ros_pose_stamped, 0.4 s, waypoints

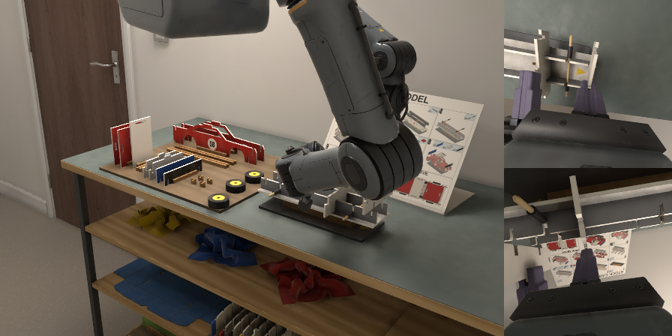R 390 42 120, 77 41 -49, -47 88 0, 0. L 429 -48 130, 0 0 -100, 40 -92 0, 4. Base. Camera -360 -893 610, 44 82 -37, 88 -47 0
right_pose: {position: {x: 0.3904, y: 0.0423, z: 0.1197}, orientation: {x: -0.210, y: 0.838, z: 0.124, w: 0.489}}
right_gripper: {position: 0.0000}
left_pose: {position: {x: 0.4292, y: -0.0480, z: 0.1295}, orientation: {x: 0.979, y: 0.204, z: 0.000, w: 0.001}}
left_gripper: {position: 0.0044}
base: {forward: 0.0000, left: 0.0000, turn_left: 0.000}

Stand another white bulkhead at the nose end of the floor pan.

right_pose: {position: {x: 0.3883, y: 0.0412, z: 0.1150}, orientation: {x: -0.213, y: 0.840, z: 0.122, w: 0.483}}
right_gripper: {position: 0.0004}
left_pose: {position: {x: 0.4290, y: -0.0473, z: 0.1266}, orientation: {x: 0.979, y: 0.206, z: 0.001, w: -0.001}}
left_gripper: {position: 0.0004}
base: {forward: 0.0003, left: -0.0004, turn_left: 0.000}
